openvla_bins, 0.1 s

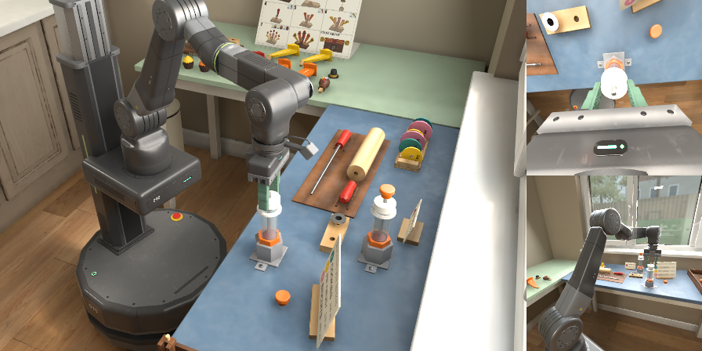R 12 46 1104, 0 81 59, -39 54 -75, 46. Camera 852, 0 -81 -58

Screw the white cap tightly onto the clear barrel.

128 128 128 128 162 152 93
